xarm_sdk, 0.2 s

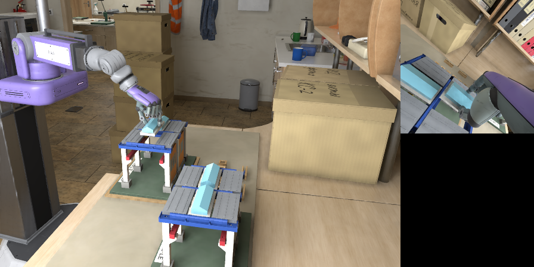R 633 -194 251, 2 0 -100, 100 8 2, 10, tips 15 31 121, 15 79 123, 7 33 70, -7 28 64, -17 31 56. Base. Camera 1107 -1213 673, -26 89 -38, 96 29 2
arm.set_servo_cartesian([633.0, -194.3, 250.9, 179.0, 0.0, 94.6])
arm.set_gripper_position(89)
arm.move_thumb(15.1, 31.0, 121.5)
arm.move_index(15.1, 78.8, 123.0)
arm.move_middle(6.6, 32.7, 70.0)
arm.move_ring(-7.5, 28.3, 64.0)
arm.move_little(-16.7, 30.5, 56.4)
base.move(0.0, 0.0, 0.0)

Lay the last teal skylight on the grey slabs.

arm.set_servo_cartesian([625.8, -198.9, 232.2, 179.0, 0.0, 95.2])
arm.set_gripper_position(0)
arm.move_thumb(16.1, 45.8, 116.2)
arm.move_index(16.2, 65.3, 122.1)
arm.move_middle(6.6, 32.8, 70.0)
arm.move_ring(-7.7, 28.4, 62.4)
arm.move_little(-16.6, 30.9, 57.8)
base.move(-0.1, -0.2, 0.0)
